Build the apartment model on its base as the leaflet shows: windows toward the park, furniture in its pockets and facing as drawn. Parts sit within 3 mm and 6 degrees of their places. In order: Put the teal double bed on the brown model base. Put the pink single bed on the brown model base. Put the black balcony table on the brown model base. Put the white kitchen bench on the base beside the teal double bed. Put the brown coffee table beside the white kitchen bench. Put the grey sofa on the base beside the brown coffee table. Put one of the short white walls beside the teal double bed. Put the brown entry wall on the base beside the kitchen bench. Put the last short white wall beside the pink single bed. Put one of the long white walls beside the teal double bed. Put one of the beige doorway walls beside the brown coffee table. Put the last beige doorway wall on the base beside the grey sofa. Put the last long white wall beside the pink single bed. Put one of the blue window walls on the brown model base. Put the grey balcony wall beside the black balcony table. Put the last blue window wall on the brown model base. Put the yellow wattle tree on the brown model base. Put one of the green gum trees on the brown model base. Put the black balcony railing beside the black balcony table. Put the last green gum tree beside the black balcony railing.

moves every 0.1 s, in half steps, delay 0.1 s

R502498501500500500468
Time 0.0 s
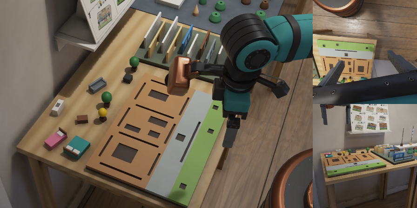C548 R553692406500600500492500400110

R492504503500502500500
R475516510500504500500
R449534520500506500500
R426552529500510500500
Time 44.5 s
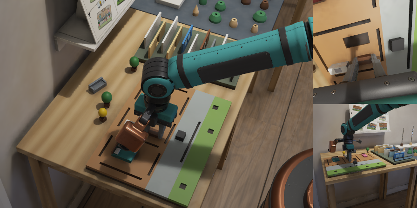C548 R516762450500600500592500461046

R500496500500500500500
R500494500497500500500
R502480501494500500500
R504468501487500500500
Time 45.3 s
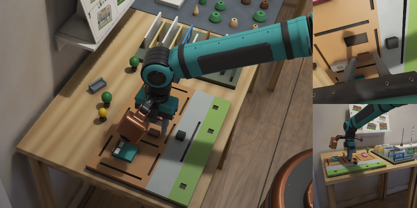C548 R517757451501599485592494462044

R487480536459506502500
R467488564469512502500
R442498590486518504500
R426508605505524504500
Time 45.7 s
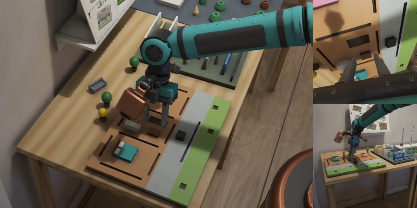C548 R514754458498593464591486460044

R417516610519526506500
R412520612527526505500
R411520613531526503500
R411520613533526502500
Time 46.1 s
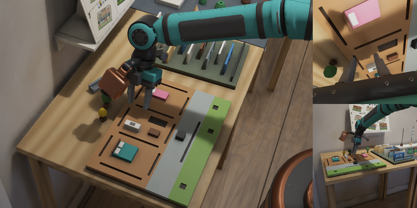C548 R499757476492596473584492446044

R412516612533526504500
R415510603531522510500
R424498583530516520500
R435488560528508529500
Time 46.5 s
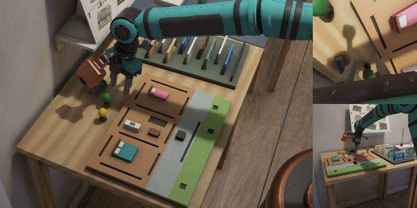C548 R484760495486599491576504435044

R450488537524504531500
R463494521518500526500
R479500509
R490500502
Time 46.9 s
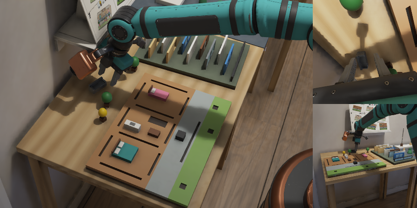C548 R476759502472596503572523434044

hold
hold
hold
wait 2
R503496497
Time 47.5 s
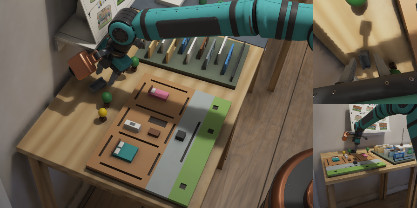C548 R475760502470595504572525435044

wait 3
R497510497502502501500
R493522499
R490528499
R492524501500502500500
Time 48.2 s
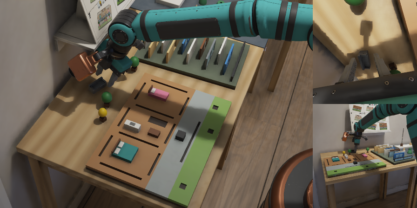C548 R474762502470595505571526435044

R496514499
hold
hold
R501496498500500500460
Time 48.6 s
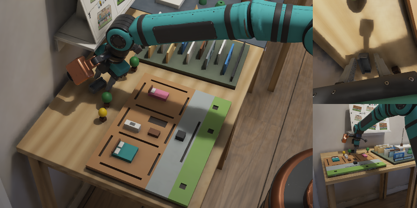C548 R473765502470595505571526434044

R501496498500500500460
R501496498500500500461
hold
R503500500
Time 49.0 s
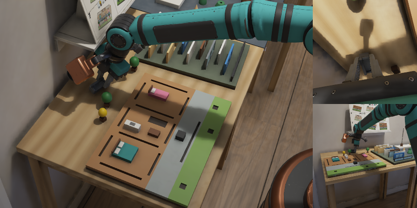C548 R473764502470595505571526434023

R507492498
R515480497
R531472492499500502500
R544468488
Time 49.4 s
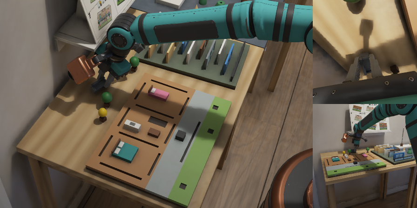C548 R476762501469595504571526434023

R546476486496500502500
R539482488
R523490491
hold
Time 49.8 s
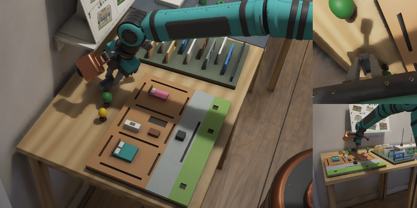C548 R482759500469595503570525434023

hold
hold
R519486493
R538474483500502500500
R565460466498510499500
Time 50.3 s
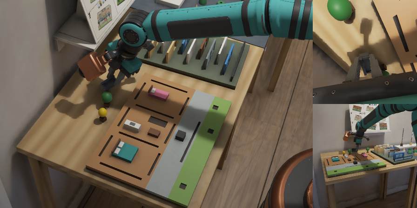C548 R483758499469595503570525433023

R581458451497524495500
R586468436494544492500
R584480427489560491500
R577492422485572490500
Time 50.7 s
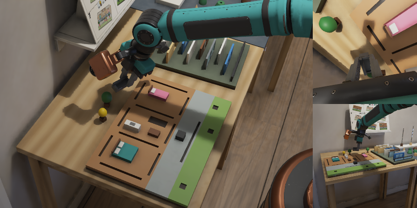C548 R496753491472596505559521422023

R570498421485576490500
R567502421484578491500
R566502422482578493500
R566502420481578497500
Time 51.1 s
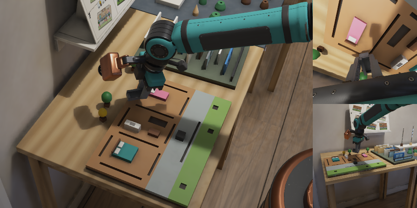C548 R508753478480598507520511403023

R563500423480576499500
R558506426482572500500
R550508438486562501500
R536516455489544501500
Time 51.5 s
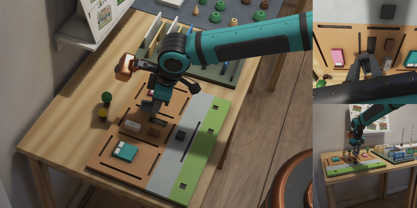C548 R519754465484599504476500403023

R523520473493528502500
R512518486
hold
hold
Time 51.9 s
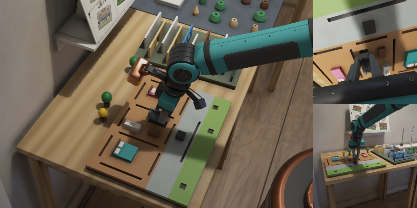C548 R522757460484599503460496408023

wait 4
R500496503
hold
hold
hold
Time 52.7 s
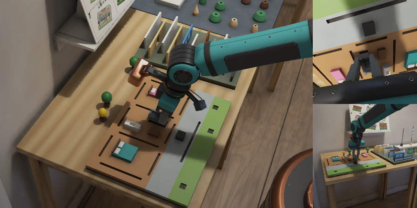C548 R522757461483599503460496408023

R501504498
R501508498
R501512498
R502514501
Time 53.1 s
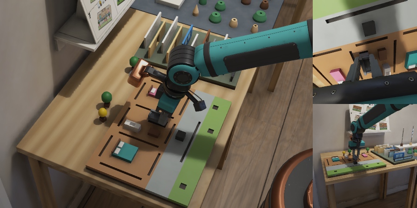C548 R522758461484599503460496408023

R502516501
R502516501
hold
hold
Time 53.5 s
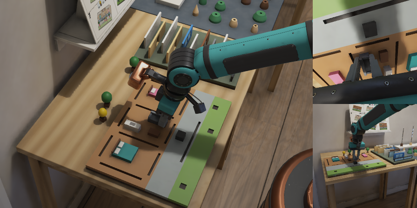C548 R522761461483598503461496408023

R500506500
R500504500
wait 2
R500504500500500500515
R500504500500500500513
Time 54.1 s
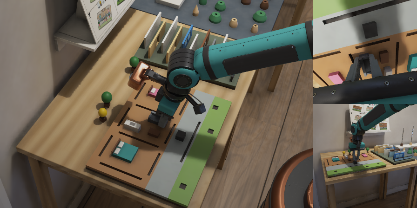C548 R522761461483599503461496408023

hold
hold
R503484500
R504464501
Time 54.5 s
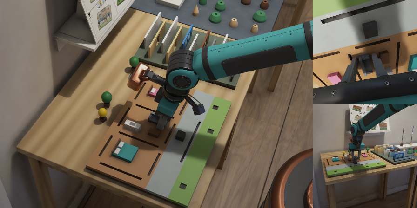C548 R522761461483599503461496408036

R511450515500506500500
R526448538500520497500
R539458559498532496482
R550470577498540496500
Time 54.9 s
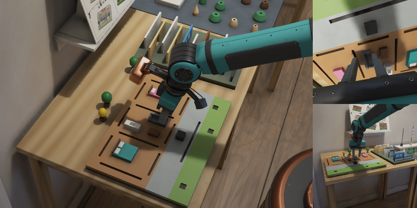C548 R525754464484599504455497411035

R556480582498544496500
R558486586500546494500
R556488585500548494500
R556490585498546493500
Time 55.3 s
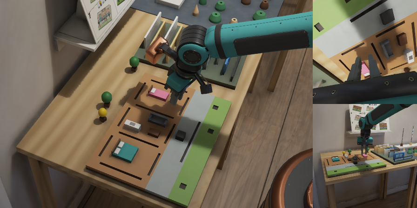C548 R533751478488599506434497425018

R556492585497546495500
R558492586497546495500
R558492586498548496500
R558492586498548496500
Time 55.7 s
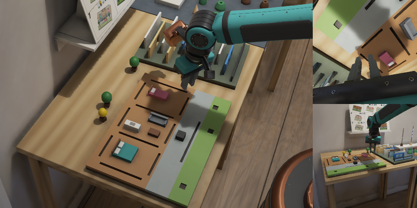C548 R544750495493600506414497449018

R559492585498546496500
R559492585497546497500
R558492583497546497500
R558492583495546496500
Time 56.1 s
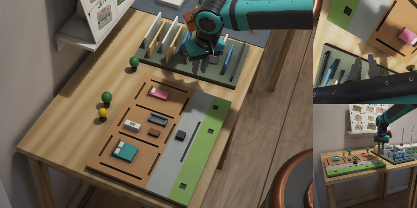C548 R552749507496600506404498471018

R556492585495546496500
R556492585497546497500
R555490584497546497500
R556490582496546499500
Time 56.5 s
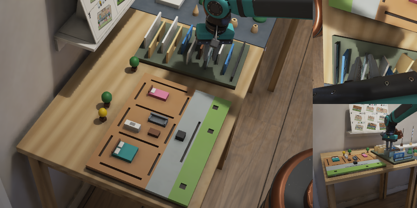C548 R561748522499600503400499498018

R555492581496546499500
R551496575496544499500
R543500563498536499500
R532506549498528499500
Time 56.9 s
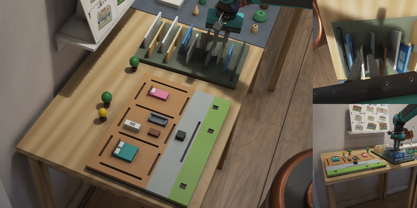C548 R571747537500600500404500527018

R521506531
R511504515500508500500
hold
hold
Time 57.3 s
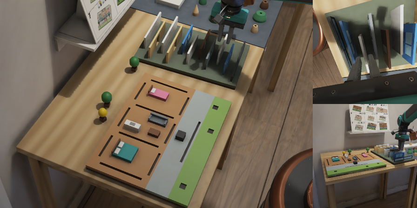C548 R573748541500600500406500534018

hold
hold
hold
R501496496
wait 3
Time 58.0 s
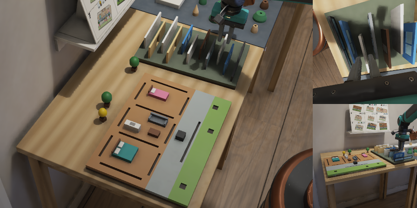C548 R573748541500600500406500534018

R501516498
R501532498
R501542498
R503538497
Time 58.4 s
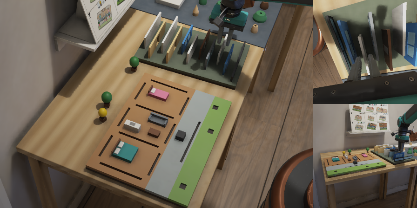C548 R573754541500600500406500534018

R503524497
hold
hold
R501498498500500500482
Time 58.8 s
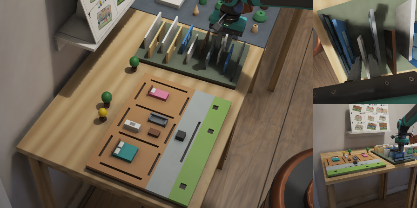C548 R573756541500600500406500534018

hold
hold
hold
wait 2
R511498493
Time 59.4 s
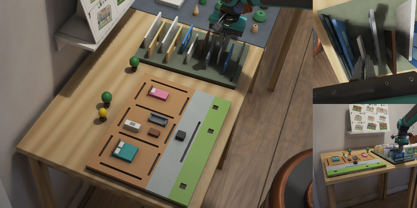C548 R573756541500600500406500534005

R522498490
R531498485
R538498483
R536498483500500497500
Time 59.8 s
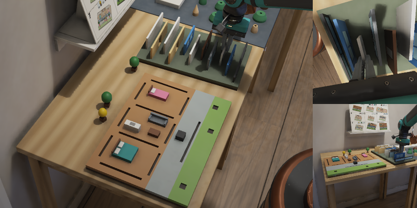C548 R577756539499600500406499534005

R530498486
hold
R508496497
R503482500
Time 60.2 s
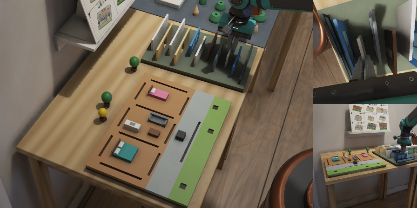C548 R580756538499600500406500534005

R503466500
R503444500
R503432497
R498436496
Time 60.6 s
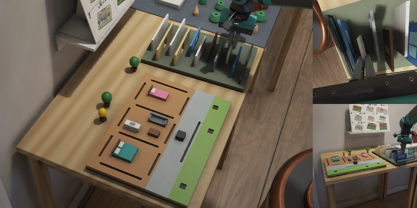C548 R580747538500600500406500534005

R497446495
R497466495
hold
hold
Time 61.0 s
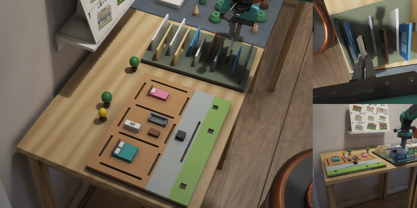C548 R580742537500600500406500534005

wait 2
R490482487
R475466471
R450458447
R429462426
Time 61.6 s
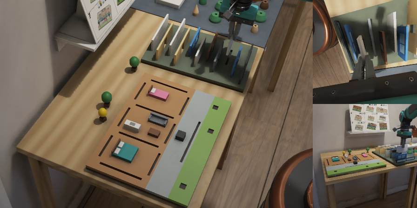C548 R576738533501600500406500534005

R412474412499502502500
R406486404
R404496400
R404502400
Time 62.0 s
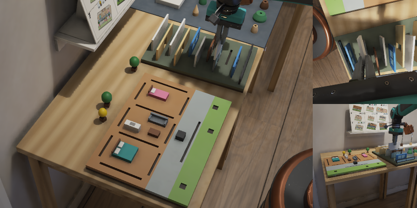C548 R563735520501600500406500535005

R403506398
R401508400499502502500
R401508400
R403508401
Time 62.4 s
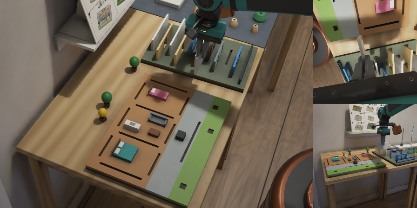C548 R544737502500600500407500536005

R403508401
R403508401499502502500
R401508400
R401508400
